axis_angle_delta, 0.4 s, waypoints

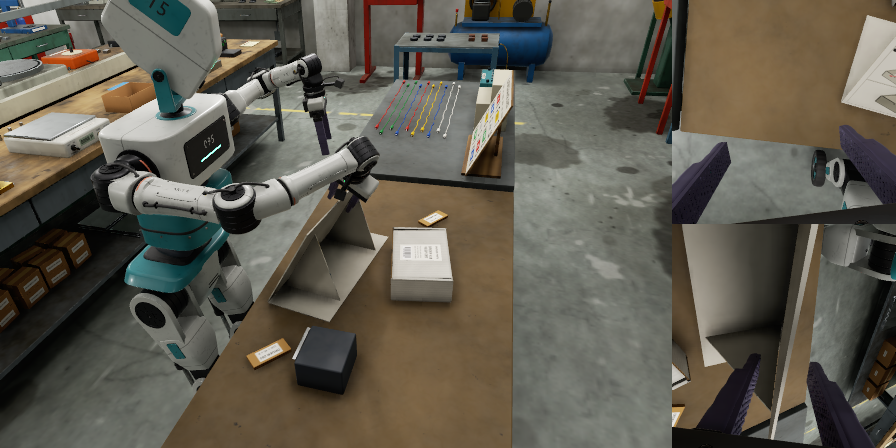R 469 80 1037, -38 49 -79, -86 14 50, 50. L 317 419 1047, 13 4 -99, 25 -97 0, 116. Base. Camera 828 -1009 1700, -28 79 -54, 95 29 -5

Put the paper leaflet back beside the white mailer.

right position: 2.5 -5.1 6.2; rotation: -0.59 -0.50 0.63 2.5; gripper: 9.0
left position: 0.0 0.0 0.0
base: 0.0 0.0 0.0
